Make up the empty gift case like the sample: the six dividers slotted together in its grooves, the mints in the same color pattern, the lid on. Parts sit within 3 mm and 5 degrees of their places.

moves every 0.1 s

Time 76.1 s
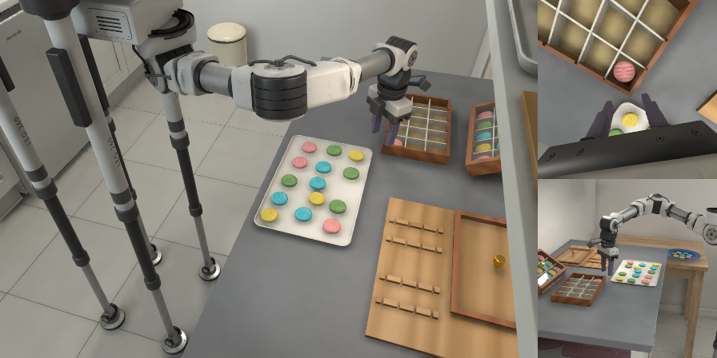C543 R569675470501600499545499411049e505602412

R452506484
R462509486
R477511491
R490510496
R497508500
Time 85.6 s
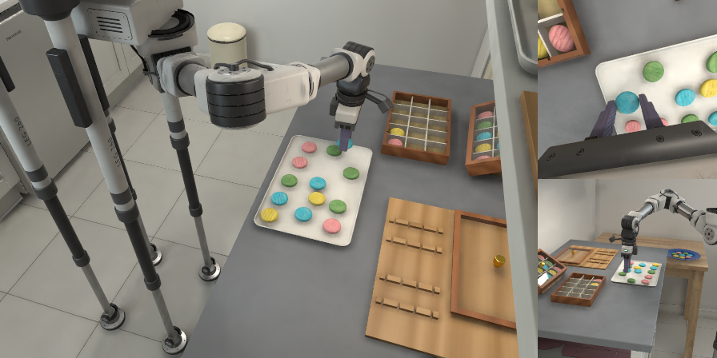C543 R550674467500600500467500405040e486597401

R547496537
R547499536
R547500536
R547501536
R546501536
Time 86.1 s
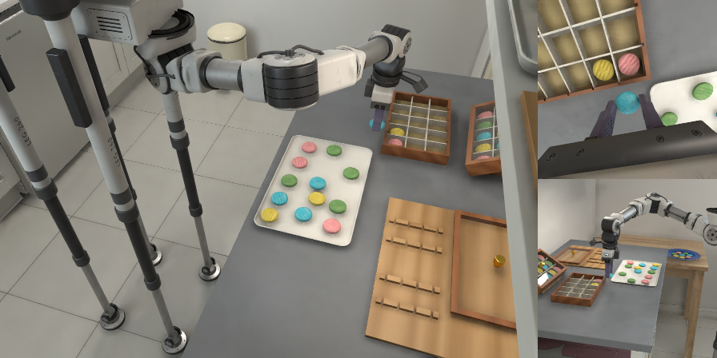C543 R573674485500600500468500405040e510601418

R546502536
R543504534
R535510527
R524514518
R513514508
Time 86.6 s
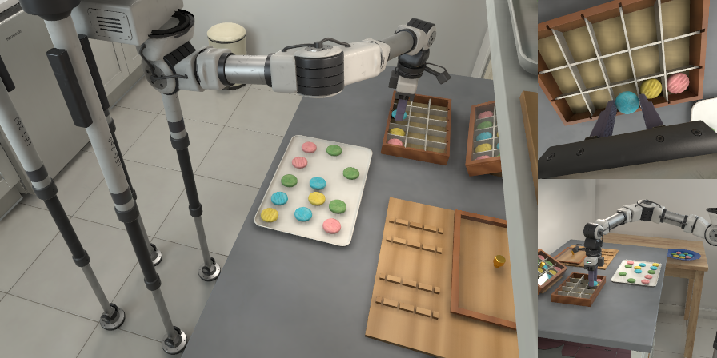C543 R590678499500600500468500405040e524607437

R505511502
R501507500
R500504500
hold
hold
hold
